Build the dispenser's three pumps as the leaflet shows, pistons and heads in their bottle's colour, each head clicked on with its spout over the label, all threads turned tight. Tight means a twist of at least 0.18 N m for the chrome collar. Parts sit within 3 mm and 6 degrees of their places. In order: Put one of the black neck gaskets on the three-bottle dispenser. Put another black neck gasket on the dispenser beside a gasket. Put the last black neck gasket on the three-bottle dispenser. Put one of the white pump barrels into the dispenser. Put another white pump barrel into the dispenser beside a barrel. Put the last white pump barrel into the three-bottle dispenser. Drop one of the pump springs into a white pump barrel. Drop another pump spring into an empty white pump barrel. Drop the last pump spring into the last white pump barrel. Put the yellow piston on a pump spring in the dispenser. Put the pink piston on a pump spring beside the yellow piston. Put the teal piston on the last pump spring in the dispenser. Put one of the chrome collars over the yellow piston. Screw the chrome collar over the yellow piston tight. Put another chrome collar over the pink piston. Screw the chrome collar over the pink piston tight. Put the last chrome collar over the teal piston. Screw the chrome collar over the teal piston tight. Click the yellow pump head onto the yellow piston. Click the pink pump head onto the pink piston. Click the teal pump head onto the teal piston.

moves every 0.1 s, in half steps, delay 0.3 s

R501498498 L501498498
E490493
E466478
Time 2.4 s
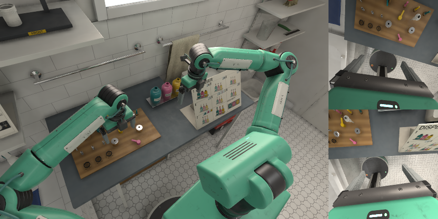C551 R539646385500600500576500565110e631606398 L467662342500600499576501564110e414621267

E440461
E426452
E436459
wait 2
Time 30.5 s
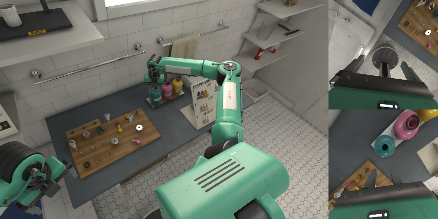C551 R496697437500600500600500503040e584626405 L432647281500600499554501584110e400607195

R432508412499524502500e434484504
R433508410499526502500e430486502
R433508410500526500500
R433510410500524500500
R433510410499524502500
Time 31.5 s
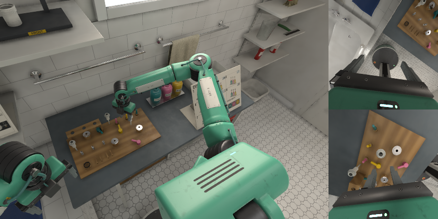C551 R460704389500600500591500458040e550620405 L432647281500600499554501584110e400607195

R434510413500524500500
R433508410500524500500
R433510410500524500500
R434510413499526502500e409502450
R434508413499526502500e413506447
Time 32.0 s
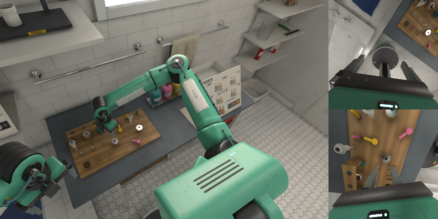C551 R441707366500600499578499438040e525619399 L432647281500600499554501584110e400607195

R434512413502524501500e416512442
R440528419502522501500e420526442
R447544430499520502500e430534445
R468554455499512502500
R487554482
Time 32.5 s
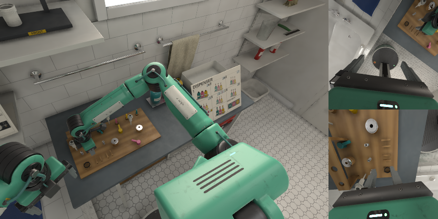C551 R423711342500600500562499422040e502620385 L432647281500600499554501584110e400607195

R499532497
R502510501
hold
R503498499500502500500
R503498499
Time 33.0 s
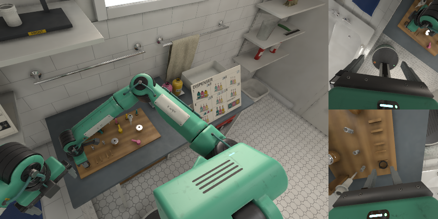C551 R417722334500600499556499417040e491628377 L432647281500600499554501584110e400607195

hold
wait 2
R504498502
R505498503
hold
hold
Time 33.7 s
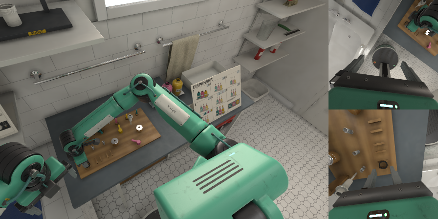C551 R417722334500600499555499417040e491628377 L432647281500600499554501584110e400607195

hold
R503516499
R501534498
R501540498
R503536499
R504522500
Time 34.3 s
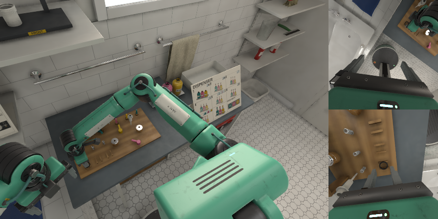C551 R417724335500600499555499417040e491629377 L432647281500600499554501584110e400607195

hold
hold
R500498500499500502477
R500498500
hold
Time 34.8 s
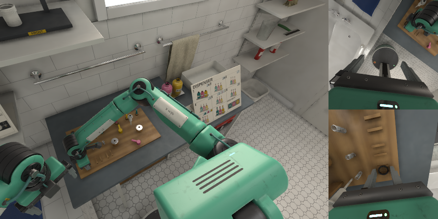C551 R417731334500600499555499417040e490633376 L432647281500600499554501584110e400607195

hold
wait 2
R507468504500498500500
R511436513500496500500
R528426536500488500500
R547436560500480500500
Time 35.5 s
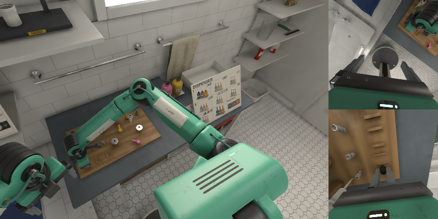C551 R417731334500600499555499417018e490633376 L432647281500600499554501584110e400607195

R560454581500476500500
R564470590500472500500e577478554
R566478591500472500500
R564478590500472500500
R567480590501472498500
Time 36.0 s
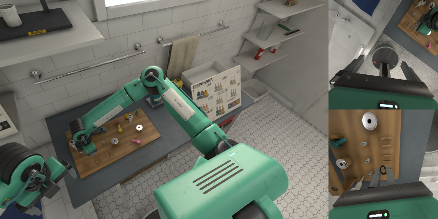C551 R426716347499600499566500425018e503624387 L432647281500600499554500584110e400607195

R569478591501470498500
R567478590500470500500e583494532
R566478591500472500500
R565476589500472500500
R565478589501472498500
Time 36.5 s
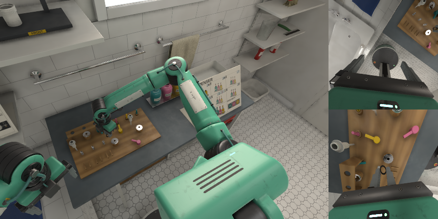C551 R443710371499600499584500445018e526621400 L432647281500600499554501584110e400607195

R565478589500472500500
R565478589500472500500e570502509
R565478589500472500500e568500505
R565476589503470499500
R565478589503470499500
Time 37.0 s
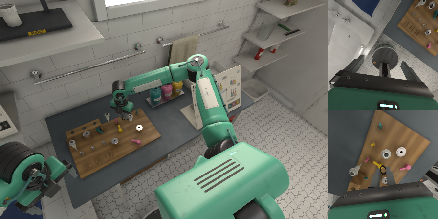C551 R460705396499600499595501469018e550621406 L432647281500600499554501584110e400607195

R565478589500472500500
R565478589500472500500
R565476589501472498500e540506497
R565476589501472498500e531502497
R564476588500472500500e527502497
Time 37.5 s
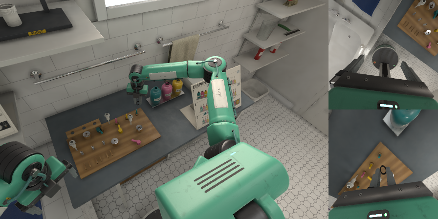C551 R478699421499600499600501495018e569623407 L432647281500600499554501584110e400607195

R564478588500470500500e523504496
R561484584502472501500e512504500
R545508559503480499500
R526530532503488499500
R511526513
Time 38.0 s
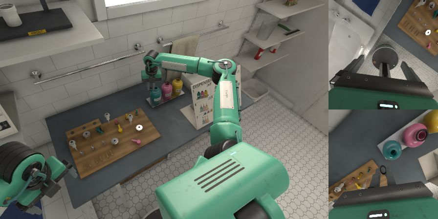C551 R495694445499600498598501522018e579625406 L432647281500600499554501584110e400607195

hold
hold
hold
R502498496500500500500
R502500496
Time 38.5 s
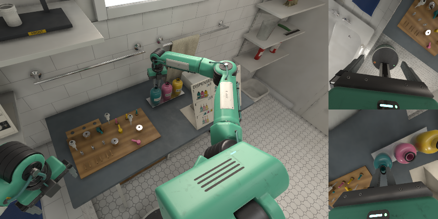C551 R501698455499600499595501532018e580627406 L432647281500600499554501584110e400607195

R499512497
R499522497
R499516497
R501504498500500500522
hold
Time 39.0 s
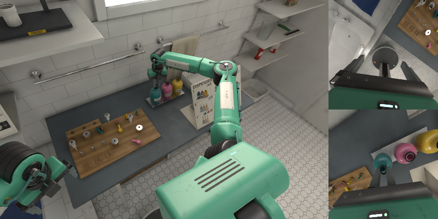C551 R502699455499600499595501532018e580627406 L432647281500600499554501584110e400607195

hold
hold
R500496496
hold
hold
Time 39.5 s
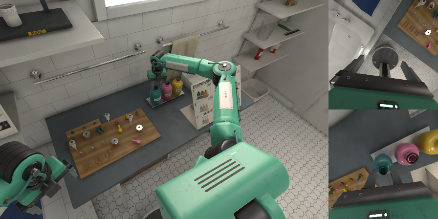C551 R501702455499600499595501532040e579628406 L432647281500600499554501584110e400607195

hold
hold
hold
R500496496
R498496495
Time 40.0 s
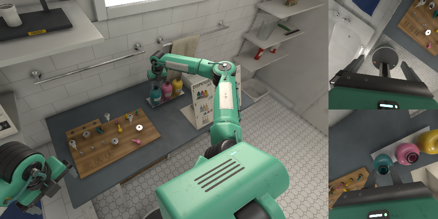C551 R501702455499600499595501532040e580628406 L432647281500600499554501584110e400607195

hold
hold
hold
R499474493500502500500
R493452484500506500492
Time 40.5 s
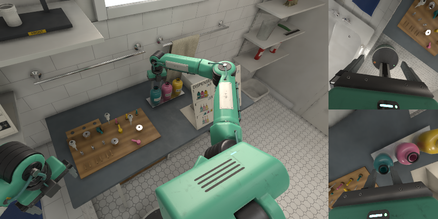C551 R501702454499600499595501532040e580628406 L432647281500600499554501584110e400607195

R475458459500516500500
R457478433500526500500
R450496420501532498500e478488502
R448504416501534498500e474486502
R448506416500534500500e469488503
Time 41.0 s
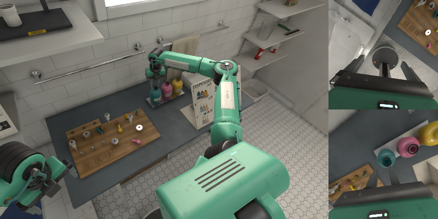C551 R497695449499600499597501524032e580626406 L432647281500600499554501584110e400607195

R448506416499534502500
R448508416500534500500
R448508416500534500500
R447506418500534500500e449488501
R449506419500534500500e445486500
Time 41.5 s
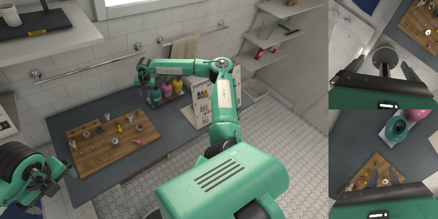C551 R483696427499600499600501493032e574623406 L432647281500600499554501584110e400607195

R449510419500532500500e444488499
R453518424500530500500e444496499
R468530446500522500500e457502499
R486536472499510502500e470510500
R496524491499504502500
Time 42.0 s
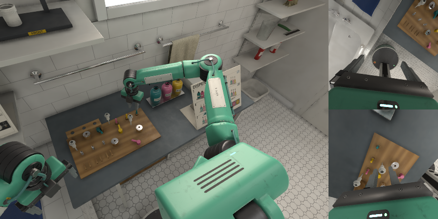C551 R469700406500600500593500463032e562620406 L432647281500600499554501584110e400607195

R501508498
hold
hold
R499504502500514500500
R500514504500526500500
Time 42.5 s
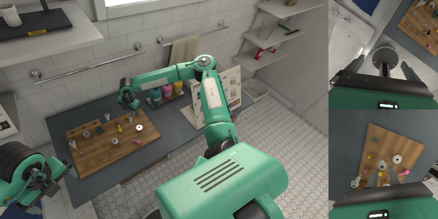C551 R466706400500600499590500456032e555621406 L432647281500600499554501584110e400607195

R500526504502524501500
R501530503502516501500
R503520499500508500500
hold
hold
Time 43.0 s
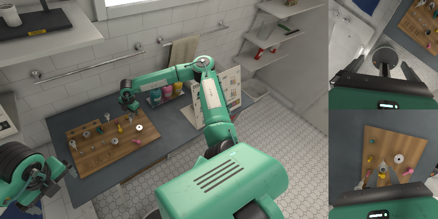C551 R466710401499600500582500443032e555623406 L432647281500600499554501584110e400607195

R501496498500500500480
R501498498
hold
hold
hold
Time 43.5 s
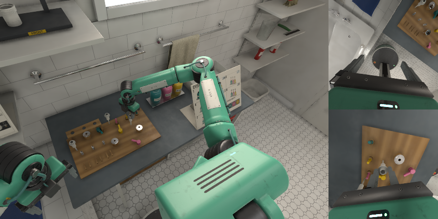C551 R466712402499600499581500441019e554624407 L432647281500600499554501584110e400607195

R501498498500500500493
R501498498500500500504
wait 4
R503470499
R508442507500498500500
R526426523500494500500
R543426542500488500500e551480499
R559440558500484500500e563488498
R568456567500482500500e563502498
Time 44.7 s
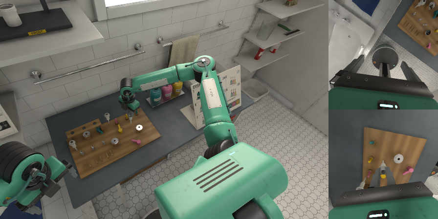C551 R467706402499600499581500441018e556622406 L432647281500600499554501584110e400607195

R570466571501482498500e564508496
R570466573501482498500e557510495
R570466571500482500500e551510494
R569466570500480500500e548506492
R570466571503480499500
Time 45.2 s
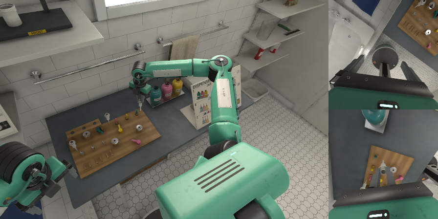C551 R482692418499600499589501453018e574621406 L432647281500600499554501584110e400607195

R570464571503482499500
R569466570500482500500
R569466570500480500500
R569464570501480498500
R569464570501482498500
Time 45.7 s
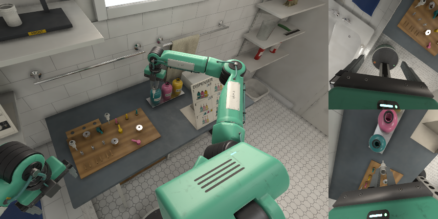C551 R500683438499600500595501470018e588624404 L432647281500600499554501584110e400607195

R569464570501482498500e510494494
R571466569502482501500e505494498
R570464568502480501500e497490501
R569470570501480498500
R565486568501482498500
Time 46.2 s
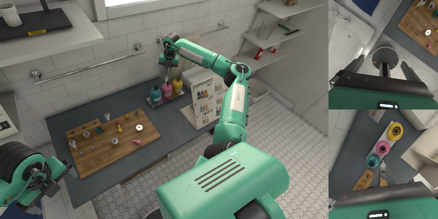C551 R519675458499600499599501487018e594625402 L432647281500600499554501584110e400607195

R558506560503484499500
R539528537503490499500
R517542514
R504530500
hold
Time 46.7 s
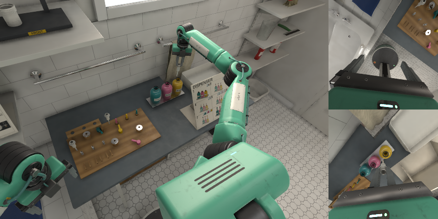C551 R537670477499600499600501504018e593624402 L432647281500600499554501584110e400607195

hold
hold
R501522498
R500546500
R501556498
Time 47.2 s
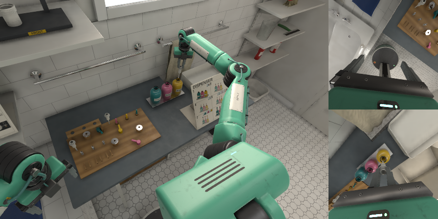C551 R539677479499600500600501506018e593626402 L432647281500600499554501584110e400607195

R499548497
R500536496
R500524496
R502522496
R502524496
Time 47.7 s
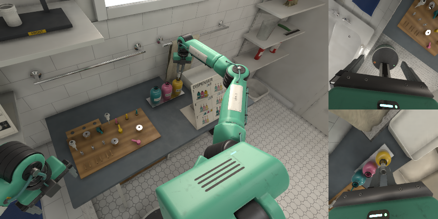C551 R539688479499600500600501506018e593629403 L432647281500600499554501584110e400607195

R499532497
R499538497
R499532497
R502522496
R502510496
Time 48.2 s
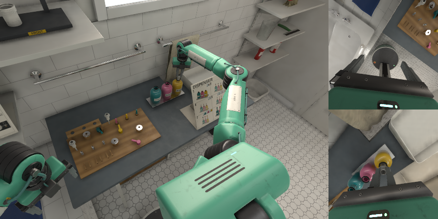C551 R539696479499600500600501506018e593630403 L432647281500600499554501584110e400607195

hold
hold
R500502496
R500498496500498500512
hold
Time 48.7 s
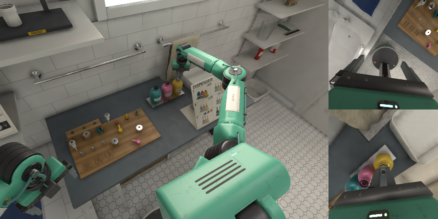C551 R539700479499600500600501506018e592631403 L432647281500600499554501584110e400607195

R502496496500500500500e496494500
R502494496e492492502
R500490496
R497468494
R489446487500498500500
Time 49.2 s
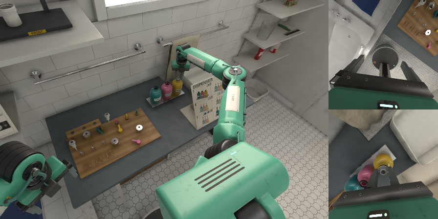C551 R539701479499600500600501506030e592631403 L432647281500600499554501584110e400607195

R459452466500494500503
R430472445500490500500
R412490435500488500500
R409498434500488500500e471486507
R410500432500486500500e466486508
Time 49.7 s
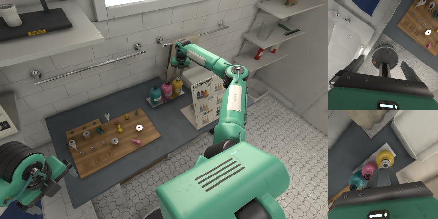C551 R535693476499600500600501508033e593629403 L432647281500600499554501584110e400607195

R410498432500486500500e458484509
R411500433500488500500e454484509
R411500433499488502500
R411502433499486502500
R410502432500486500500
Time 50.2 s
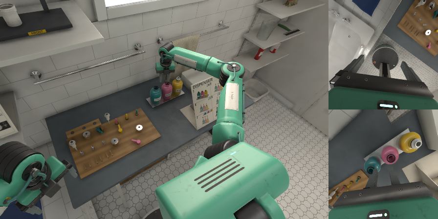C551 R511692459500600500598500520033e587626404 L432647281500600499554501584110e400607195

R411500433500488500500
R411500433500488500500e429486504
R411500433499488502500e424482501
R410500432499488502500
R411500433500486500500
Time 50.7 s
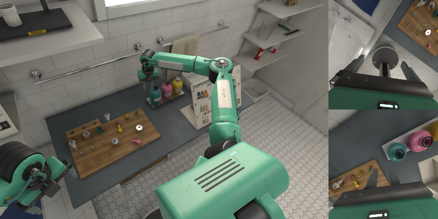C551 R487693441500600500595500531033e573623406 L432647281500600499554501584110e400607195

R411500433500486500500
R411500435501488503500
R411502433501488503500e412494486
R411500433500486500500
R411502435500486500500
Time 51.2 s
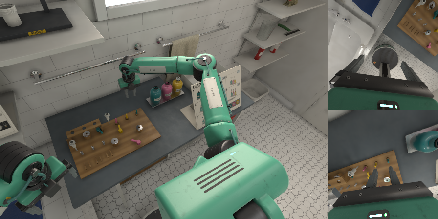C551 R462694424500600499590500543033e553620406 L432647281500600499554501584110e400607195

R416518437500488500500
R428536444500490500500
R456550464
R481552485501498503500
R499532497
